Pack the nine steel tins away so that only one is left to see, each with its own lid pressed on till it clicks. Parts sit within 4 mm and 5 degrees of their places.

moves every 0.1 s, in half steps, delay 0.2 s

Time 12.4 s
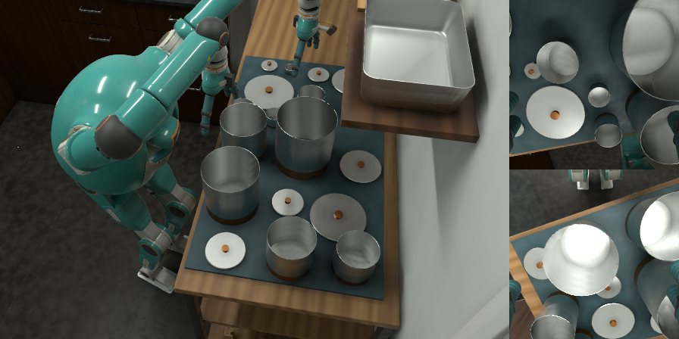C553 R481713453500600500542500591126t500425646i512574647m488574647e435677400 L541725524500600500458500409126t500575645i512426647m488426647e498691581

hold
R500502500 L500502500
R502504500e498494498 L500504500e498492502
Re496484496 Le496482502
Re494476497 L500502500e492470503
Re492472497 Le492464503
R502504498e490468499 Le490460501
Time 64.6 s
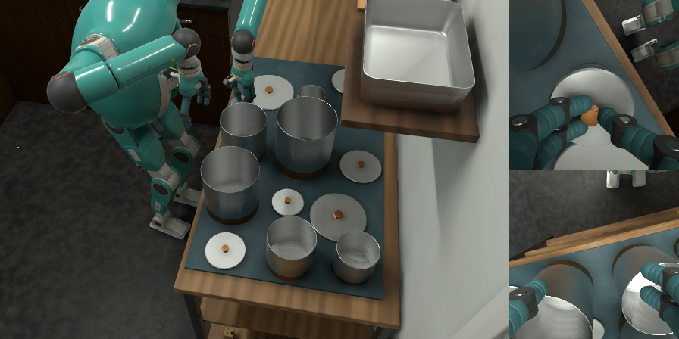C553 R461736477500600500535500594082t500450646i512549647m488549647e398682438 L492778533497600498431499573006t500512645i512490646m488487647e507692603

L498506498500500490500e492486485
L500504500501500494500
L500502500
Lm500514494
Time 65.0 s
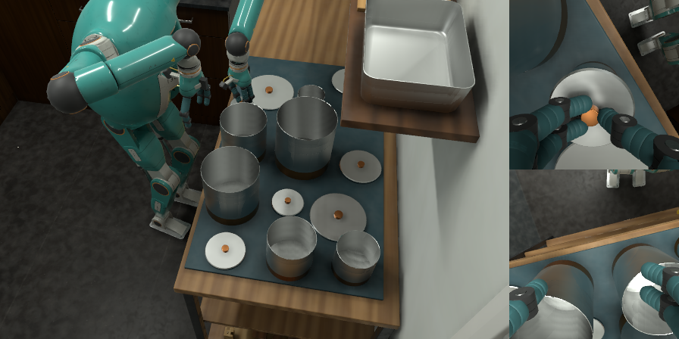C553 R461737477500600500535500594082t500450646i512549647m488549647e398682438 L491779533503600499431503573006t500512645i512490646m488487647e506690600

hold
hold
L500502500
L500506500
L500508500
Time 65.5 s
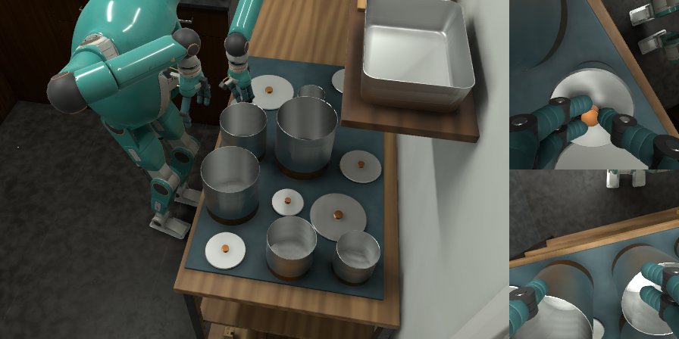C553 R461736477500600500535500594082t500450646i512549647m488549647e398682438 L491779533504600500431503572006t500512645i512490646m488487647e505689599

L500510500
L500514500
L500518500
L500520500
L500524500i500510496m500512496
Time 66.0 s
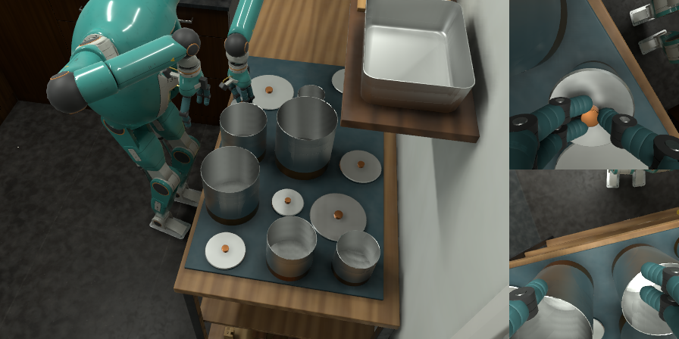C553 R461736477500600500535500594082t500450646i512549647m488549647e398682438 L491780533504600500431503573005t500511645i512490646m488488646e505690599

L500500500
hold
hold
hold
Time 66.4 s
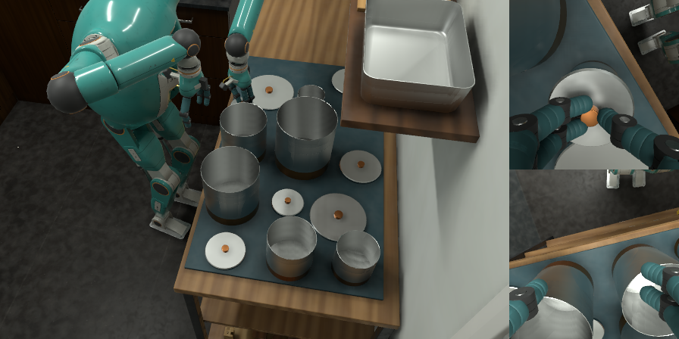C553 R461737477500600500535500594082t500450646i512549647m488549647e399682438 L491780533503600500431502572006t500512645i512491646m488487647e506690599

hold
hold
L500490500
L502478500
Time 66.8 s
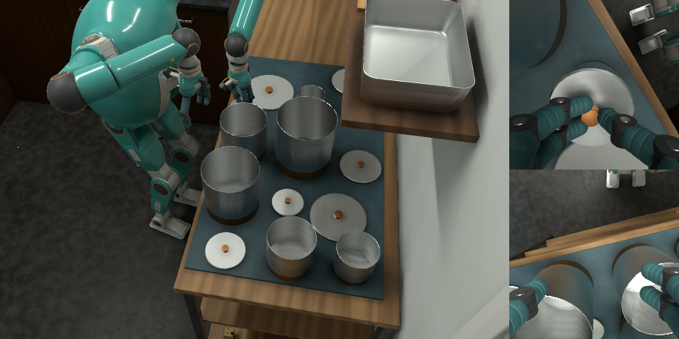C553 R461736477500600500535500594082t500450646i512549647m488549647e398682438 L491780533504600500431503573006t500512645i512491646m488487647e506690599

L517464503
L534458509
L557452515
L574450519
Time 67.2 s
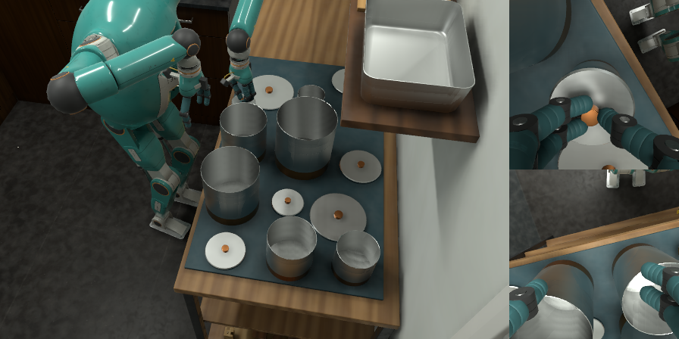C553 R461736477500600500535500594082t500450646i512549647m488549647e398682438 L495773534504600500431503573006t500511645i512491646m488487647e505687603

L582450521e500486536
R500502500 L587448523
L589446522
L589450524502498500500
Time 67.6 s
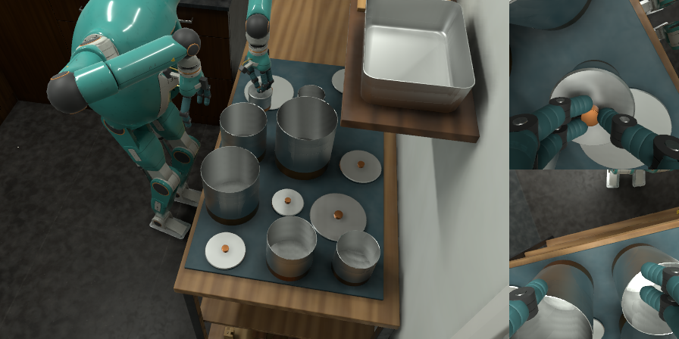C553 R461736477500600500535500594082t500450646i512549647m488549647e398682438 L512762538504600500431503573006t500511645i512491646m488487647e506685611

L591458524
L593466526
L591478524e502508502
L582490521500498498500e503510493
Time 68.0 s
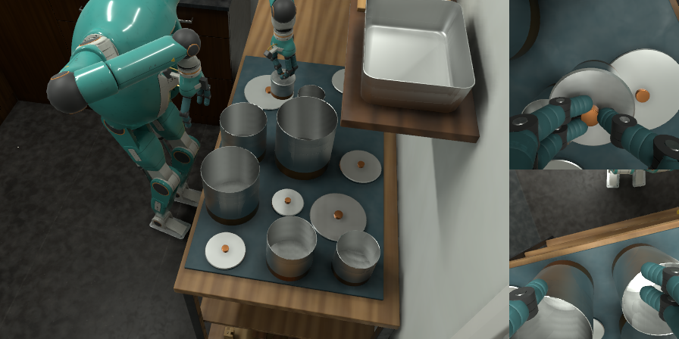C553 R461737477500600500535500594082t500450646i512549647m488549647e398682438 L531753543503600500431502572006t500511645i512491646m488487647e507686614

L572498519
L557500517
L540502510
L525502506
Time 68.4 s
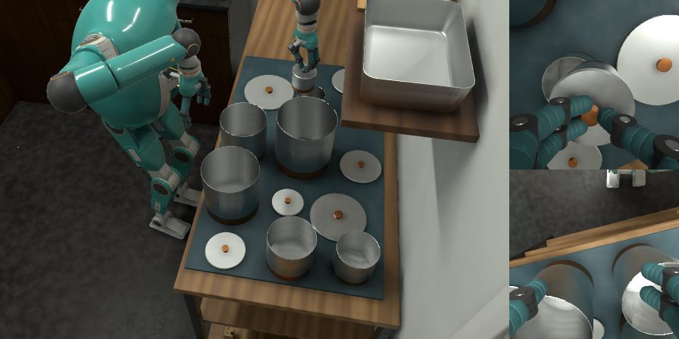C553 R461737477500600500535500594082t500450646i512549647m488549647e398682438 L547752547504600500430503571006t500511645i512491646m488487647e508689613

L512500502
hold
hold
hold
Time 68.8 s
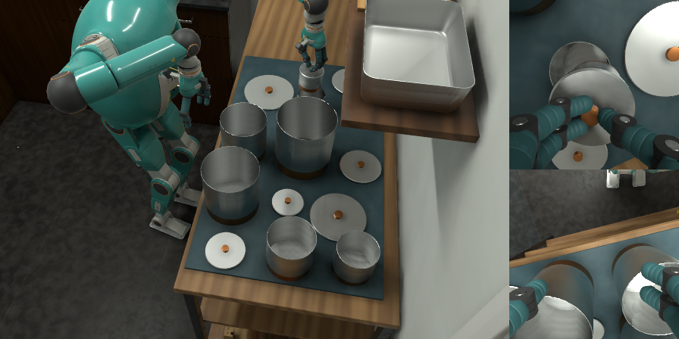C553 R461737477500600500535500594082t500450646i512549647m488549647e398682438 L551752548504600500430503571006t500511645i512491646m488487647e508691611

hold
hold
L502498488
L504498477
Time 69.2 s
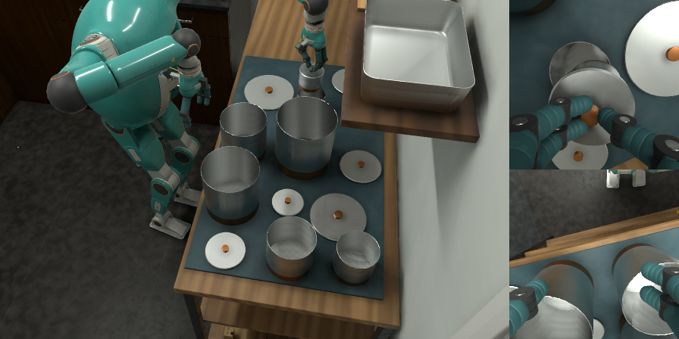C553 R461737477500600500535500594082t500450646i512549647m488549647e398682438 L551752548504600500430503571006t500511645i512491646m488487647e508691611

L505508471
L506522473500500498500t500486493i500509496m500513494
L503544481
L501560492500500498500
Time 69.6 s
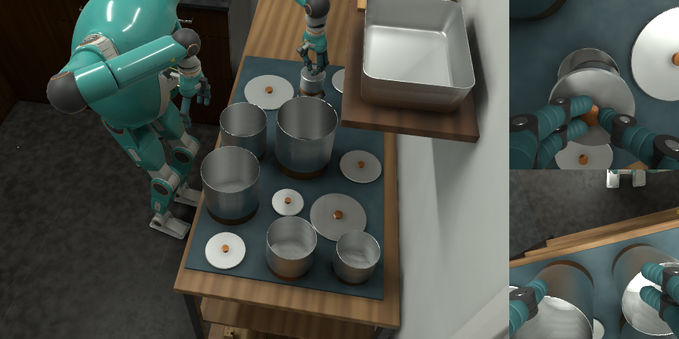C553 R461737477500600500535500594082t500450646i512549647m488549647e398682438 L552753543504600500430503571006t500511645i512491646m488487647e508692607

L500564498498500498500e507522503
L500556500
L500540502
L498530500
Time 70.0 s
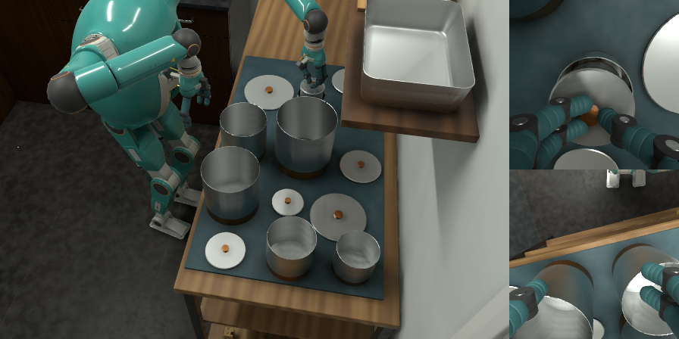C553 R461737477500600500535500594082t500450646i512549647m488549647e398682438 L552767541506600499430505571006t500511645i512490646m488487647e509698605

L500512500
hold
hold
hold
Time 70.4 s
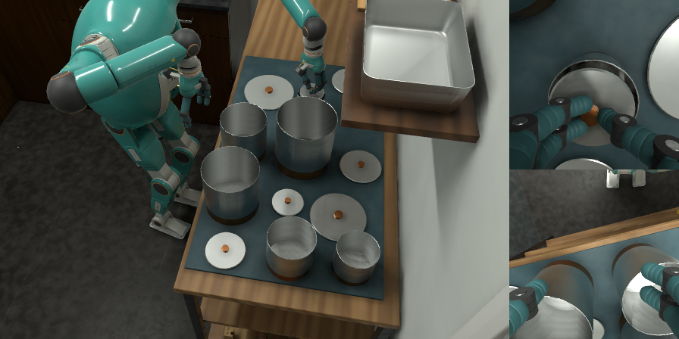C553 R461737477500600500535500594082t500450646i512549647m488549647e398682438 L552771541506600499430505571006t500511645i512490646m488487647e510700605

L498510500
L500520500498500500500
L500524500
L500520500
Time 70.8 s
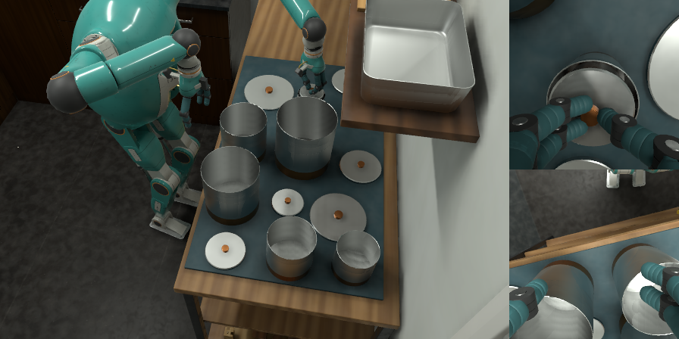C553 R461737477500600500535500594082t500450646i512549647m488549647e398682438 L552773541505600499430505571006t500511645i512490646m488487647e510702605

L500518500
L500514500
L500510500
L500508500t500489495i500507497m500510496
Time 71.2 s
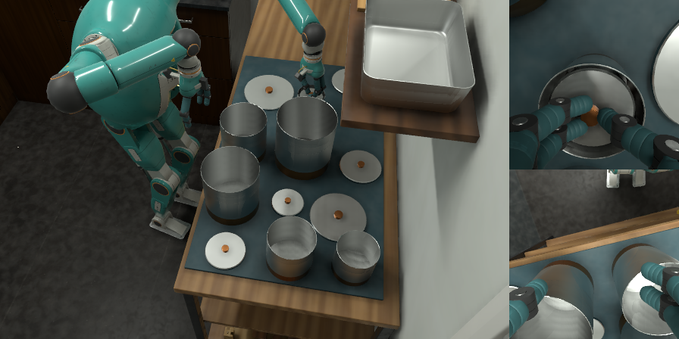C553 R461737477500600500535500594082t500450646i512549647m488549647e398682438 L552777541505600498430505571006t500511645i512490646m488487647e510704605

Lt500496499i500502499m500503499
Lt500501500i500499500m500499500
L500502500t500502500i500498500m500498500
Lt500504500i500497500m500497500
Lt500504500i500497500m500497500
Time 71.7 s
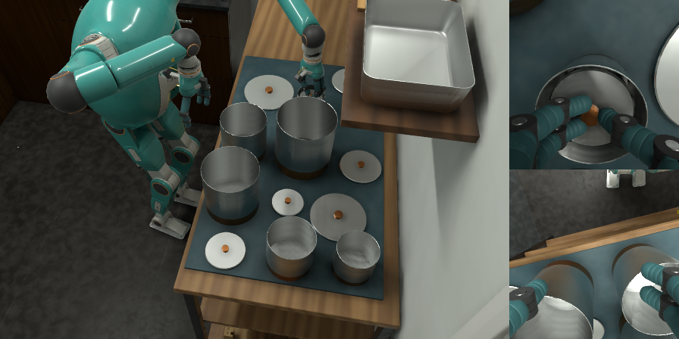C553 R461737477500600500535500594082t500450646i512549647m488549647e398682438 L552778541505600498430505571009t500513645i512489646m488485647e510705605

Li500497500
Lt500504501i500497500
L500500500t500504501i500499500
L500490500
L500478500t500504501
L500462500t500501500i500499500m500501499
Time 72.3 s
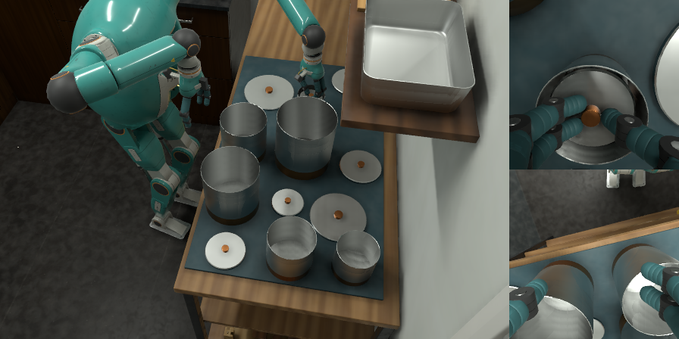C553 R461737477500600500535500594082t500450646i512549647m488549647e398682438 L552778541505600498430505571016t500517645i512485646m488483647e510704605

L500456500e496472501
L500462500i500498500
L500474500
L500486500
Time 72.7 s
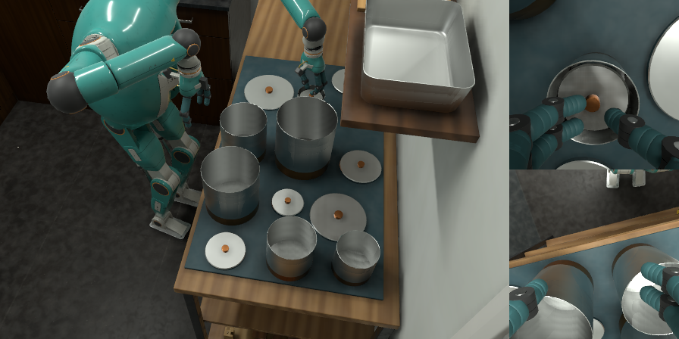C553 R461737477500600500535500594082t500450646i512549647m488549647e398682438 L552771541505600498430505572017t500518645i512485646m488484646e510701606

hold
hold
L500484500500500502500t500504500i500496500m500496500
L500464500
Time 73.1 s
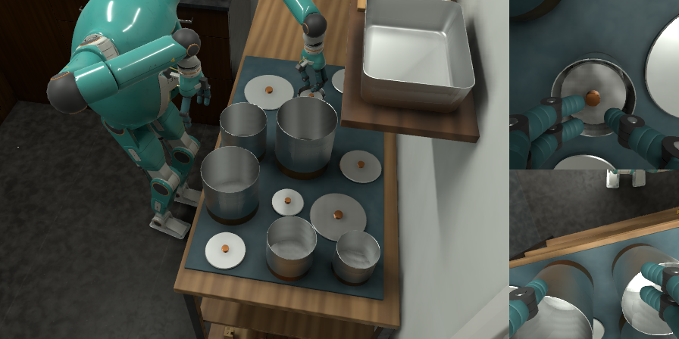C553 R461737477500600500535500594082t500450646i512549647m488549647e398682438 L552768541505600498430505571017t500518645i512484647m488484646e510699606

L500434498501500504500
L498416498503500506500
L497410496
L497420496503502504500e484468476
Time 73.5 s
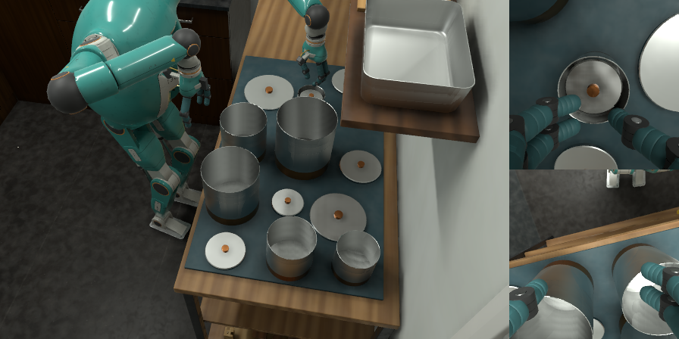C553 R461737477500600500535500594082t500450646i512549647m488549647e398682438 L552756541503600499430503571025t500521645i512480647m488480646e508695604

L497442496e486476478
L497464496500500502500e492484485
L500486498500500502500
L500496500
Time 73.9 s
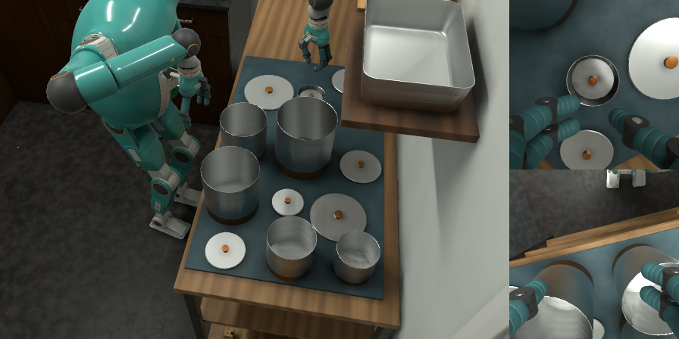C553 R461737477500600500535500594082t500450646i512549647m488549647e398682438 L551743541501600500431501572025t500522645i512480647m488480646e506690601

hold
hold
hold
B501498499
B502494497
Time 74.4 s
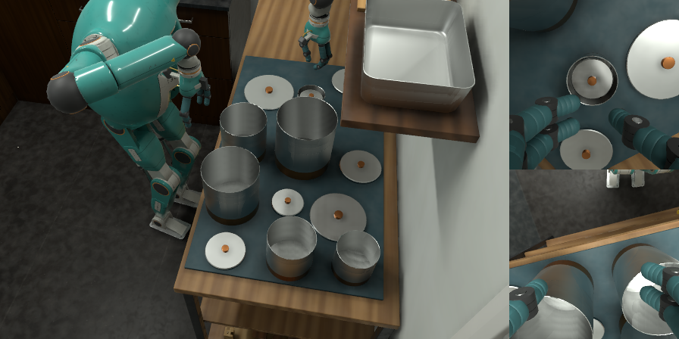C553 R461737477500600500535500594082t500450646i512549647m488549647e398682438 L551742540500600500431500572025t500522645i512480647m488480646e505689600

B503489495
B505484493
B506479491
B507476489
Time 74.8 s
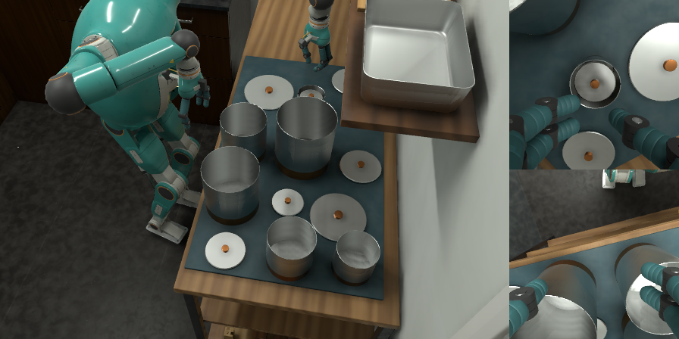C553 R460736473500600500536500593082t500450646i512549647m488549647e396682433 L550742536500600500432500573025t500522645i512480647m488480646e506689595

B508473488
B509470487
B510467486
B511465484
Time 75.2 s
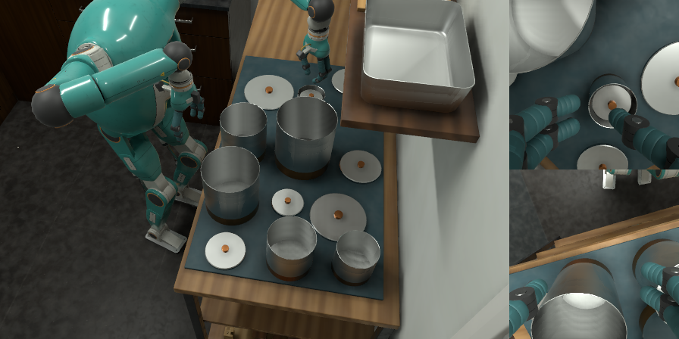C553 R457737462500600500539500592082t500450646i512549647m488549647e392682425 L549742522500600500434500575025t500522645i512480647m488480646e506689584

B511463483
B511462483
B511462483
B511462483
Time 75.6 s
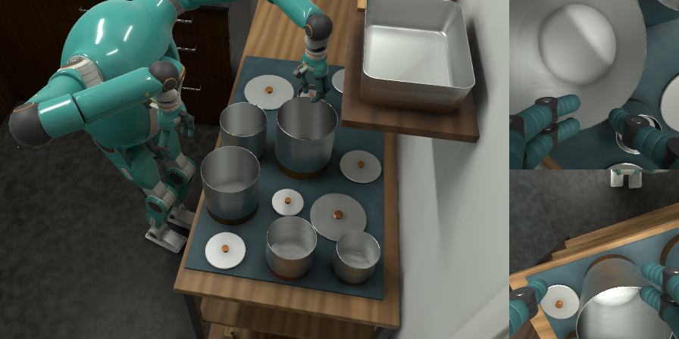C553 R450737442500600500544500590082t500450646i512549647m488549647e382682406 L545742497500600500438500578025t500522645i512480647m488480646e504689558

B511462483
B511464484
B510466485
B509468486
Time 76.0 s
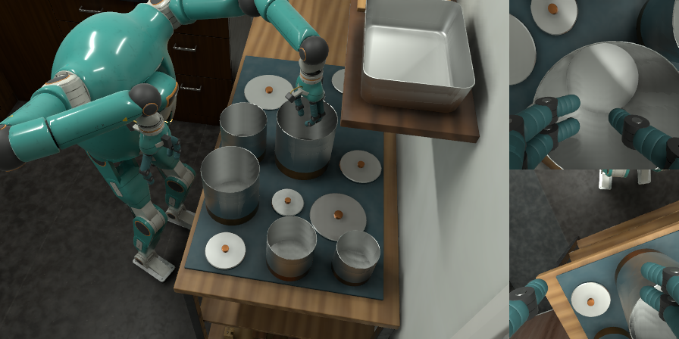C553 R442737425500600500548500588082t500450646i512549647m488549647e375682394 L540742475500600500441500581025t500522645i512480647m488480646e503689541

B509471487
B508474488
B507477490
B505482492
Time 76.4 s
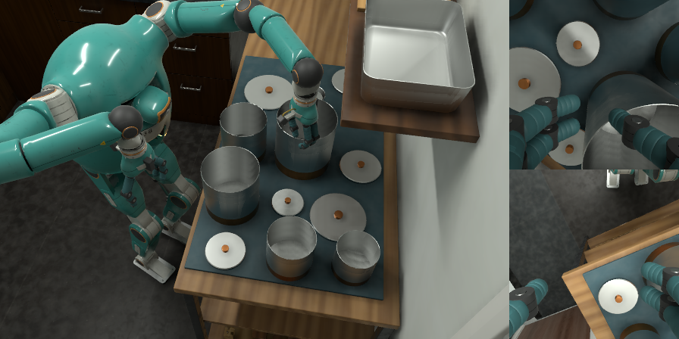C553 R434737407500600500552500586082t500450646i512549647m488549647e365682379 L534742453500600500445500584025t500522645i512480647m488480646e500689518

B504486494
B503491495
B502495498
hold
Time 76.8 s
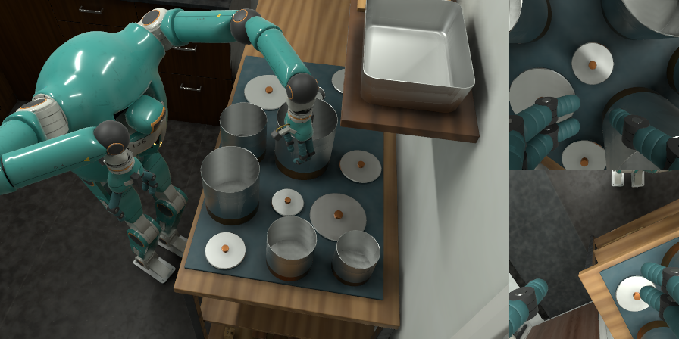C553 R430737399500600500554500584082t500450646i512549647m488549647e360682373 L531742442500600500447500585025t500522645i512480647m488480646e498689510

hold
hold
hold
hold
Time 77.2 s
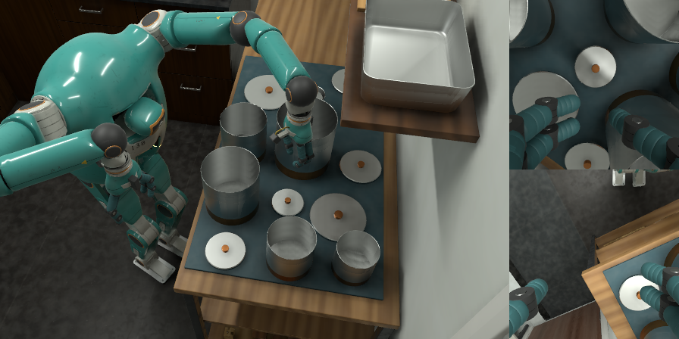C553 R430737398500600500554500584082t500450646i512549647m488549647e360682372 L531742441500600500447500585025t500522645i512480647m488480646e498689509

L499514498t500504500i500496500m500495500
L497530499
L498552501i500496500
L498572501
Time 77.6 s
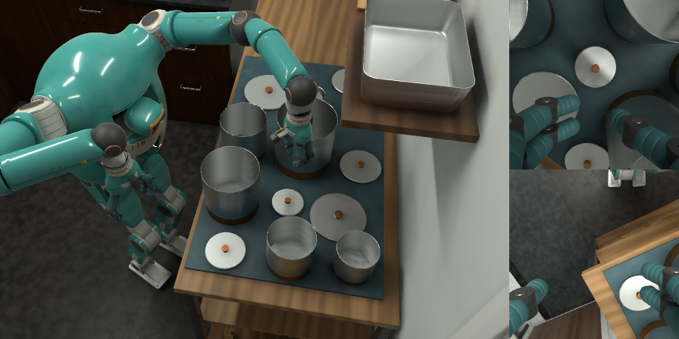C553 R430737398500600500554500584082t500450646i512549647m488549647e360682372 L530744441500600500447500585028t500523645i512478647m488478646e499690510

L498590501
L498598501e513538501
L497598499
L497594499
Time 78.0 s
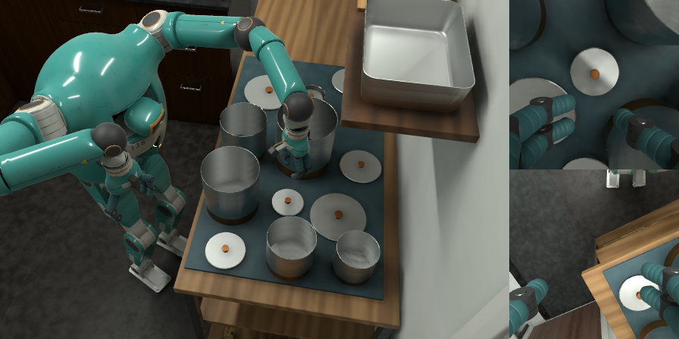C553 R430737398500600500554500584082t500450646i512549647m488549647e360682372 L530760441500600500447500585033t500525645i512475647m488475646e502698511

L497584499
L500568500
L500548500500500500500
L500532500
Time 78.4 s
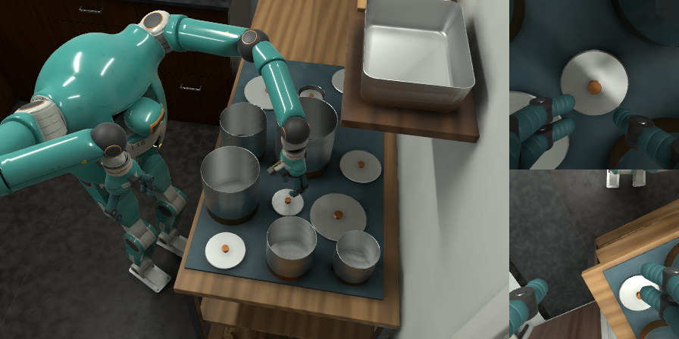C553 R430737398500600500554500584082t500450646i512549647m488549647e360682372 L529778441500600500447500585033t500525645i512475647m488475646e503705510

L499516498
hold
hold
L498514501t500497500i500504500m500504500
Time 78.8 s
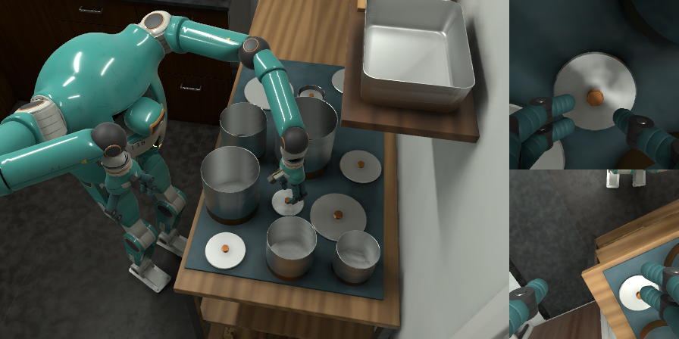C553 R430737398500600500554500584082t500450646i512549647m488549647e360682372 L529785441500600500447500585033t500525645i512475647m488475646e504710510

L496528500t500496500e499508496
L496536500i500504500m500504500e498512494
L497530499t500495499i500504499m500503499
L500526500t500499500i500501500m500502500
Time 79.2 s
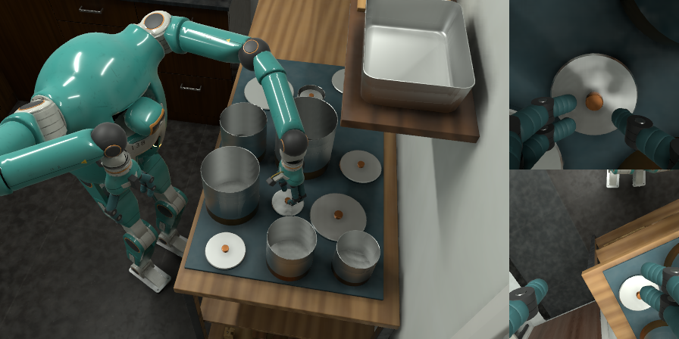C553 R430737398500600500554500584082t500450646i512549647m488549647e360682372 L529789441500600500447500585028t500523645i512478647m488478646e503712509

L500518500t500495499i500504499m500504499
L500510500t500501501i500500501m500500501
hold
hold
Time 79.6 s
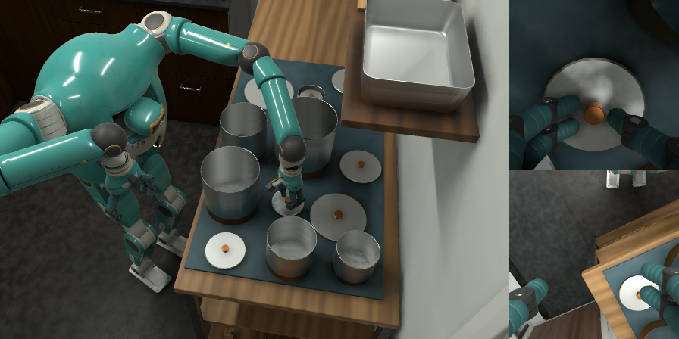C553 R430737398500600500554500584082t500450646i512549647m488549647e360682372 L529794441500600500447500585023t500520645i512480646m488480646e503714508

Lt500497500i500504500m500504500
Lt500495500i500506500m500505500
Lm500505500
Lt500495500i500506500m500505500
Lt500495500i500506500m500505500
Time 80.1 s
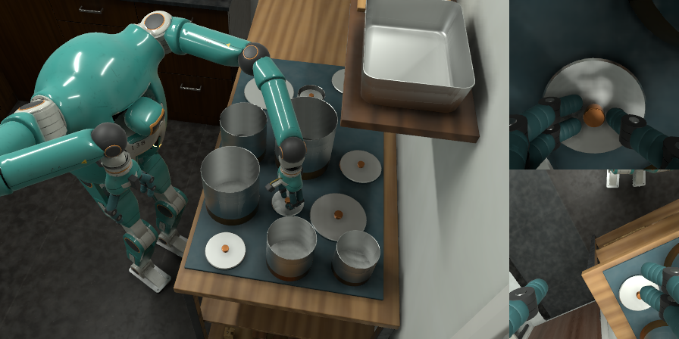C553 R430737398500600500554500584082t500450646i512549647m488549647e360682372 L529794441500600500447500585019t500518645i512483647m488482647e503714508

Lt500499500i500506500m500505500
Lt500499499i500502499m500501499
Lt500491496i500506497m500507497
Lt500482492i500511494m500512494
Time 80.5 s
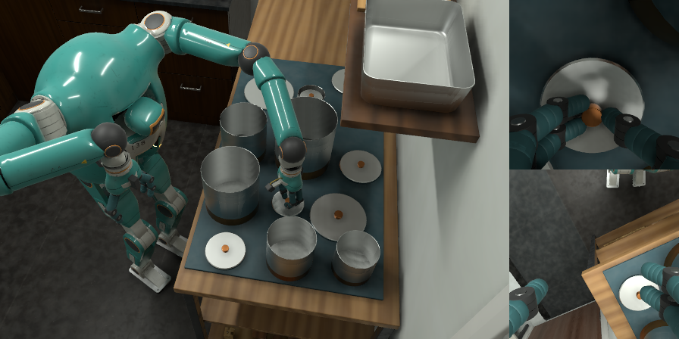C553 R430737398500600500554500584082t500450646i512549647m488549647e360682372 L529794441500600500447500585011t500515646i512488648m488486647e503714508

Lt500477489i500516493m500516493
Lt500479490i500515493m500516493
hold
Lm500517493
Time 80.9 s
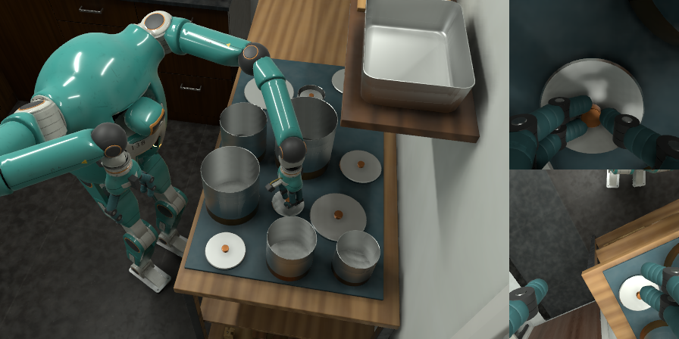C553 R430737398500600500554500584082t500450646i512549647m488549647e360682372 L529794441500600500447500585007t500513645i512490646m488487646e503714508

Lt500481490
hold
L500498500
L500484500
L501464502
L502436506
L502416512
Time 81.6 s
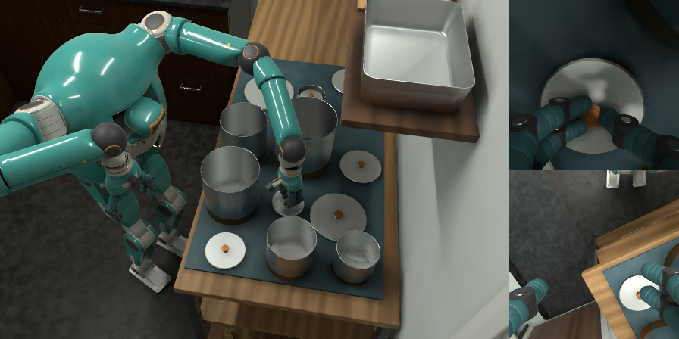C553 R430737398500600500554500584082t500450646i512549647m488549647e360682372 L529792441500600500447500585007t500512645i512490646m488487646e504712509

L506400515e500440523
L505394518e498438522
L505390519e495442521
L505394518e492448518
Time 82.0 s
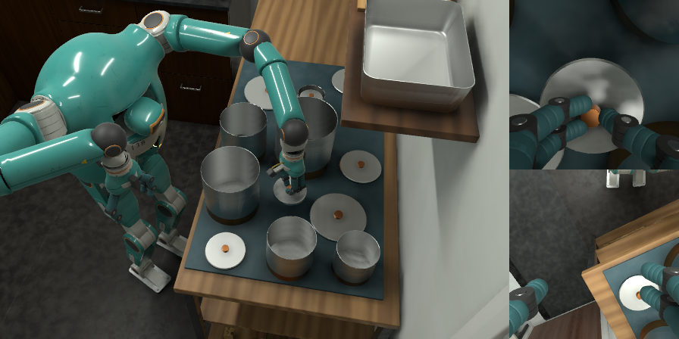C553 R430737398500600500554500584082t500450646i512549647m488549647e360682372 L529777443500600500447500585007t500512645i512490646m488487646e504704513

L506394517e491450514
L508400521e490456512
L510420531e495464521
L515440544500502500500e499470537
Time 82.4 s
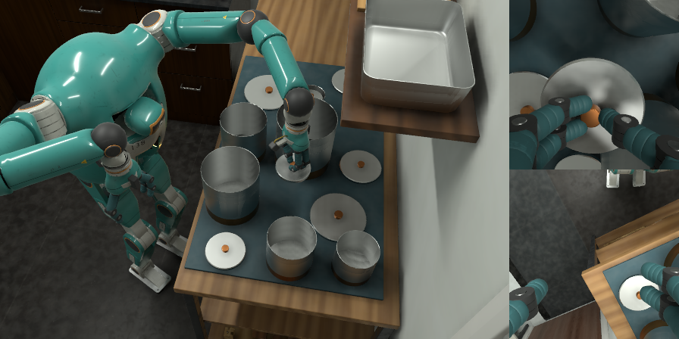C553 R430737398500600500554500584082t500450646i512549647m488549647e360682372 L531753447500600500447500585007t500512645i512490646m488487646e503692517

L520474569e510484560
L528488590e514488582
L532498601e514494591
L531500604501502502500e509500591
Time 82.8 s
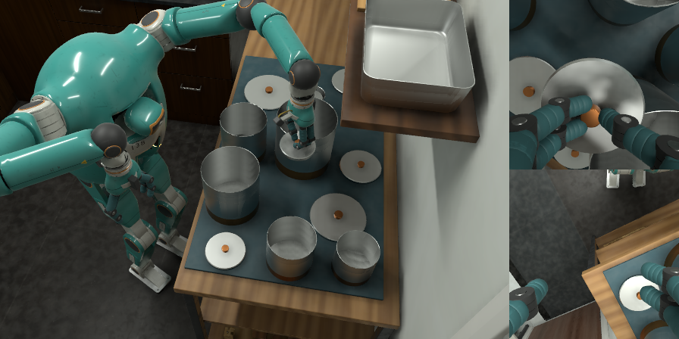C553 R430737398500600500554500584082t500450646i512549647m488549647e360682372 L534740457500600500448500585007t500512645i512490646m488487646e503686525

L532498606e502500589
L532500606500502500500e497500587
L533502607500502500500e493500582
L532502606
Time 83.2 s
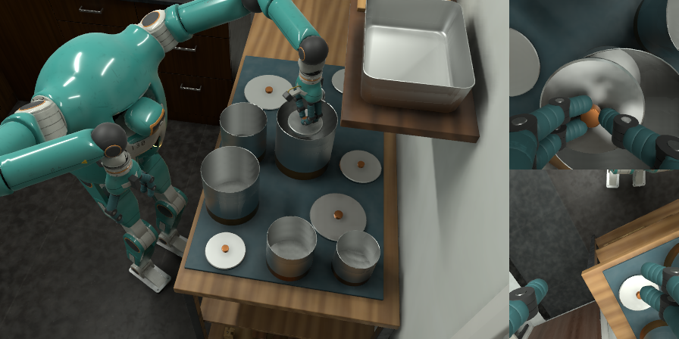C553 R430736398500600500554500584082t500450646i512549647m488549647e360682372 L542740482500600500449500586007t500512645i512490646m488487646e505685550

L532496606500502500500
L532500606
L531502604503502501500
L529506598503502501500
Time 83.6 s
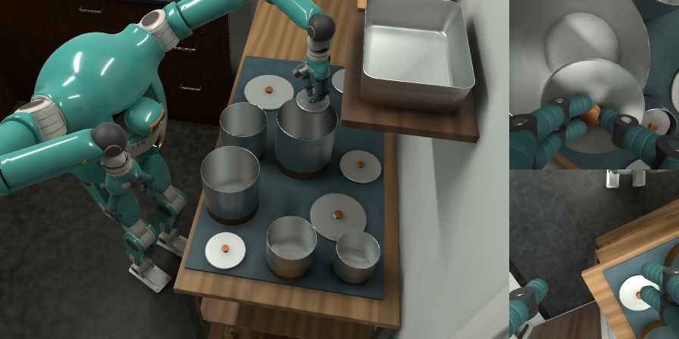C553 R430737398500600500554500584082t500450646i512549647m488549647e360682372 L549740504500600499450501587007t500512645i512490646m488487646e502687566

L525528582
L520552569e491518538
L518574557502502499500e491516531
L516584552
